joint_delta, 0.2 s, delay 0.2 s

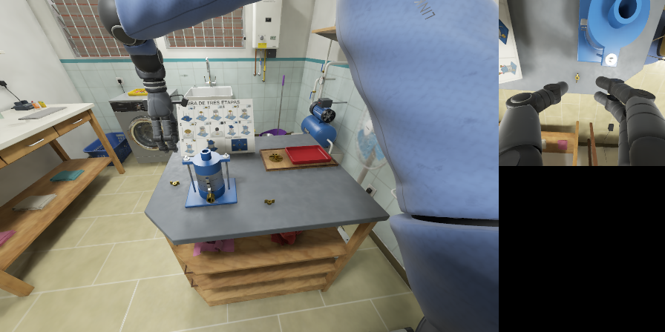R joints 133 3 -116 90 -67 42 1, 732 149 220, 1 1 -100, -100 7 -1, 47, tips 0 -36 177, 15 34 178, -15 34 178. Torso joints 495. Base. Head -12 36. Camera 142 -19 507, 79 -16 -58, -20 -98 0

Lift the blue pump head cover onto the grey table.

R540582505597491504502499t500500500i500500500m500500500 B500500500 E500500
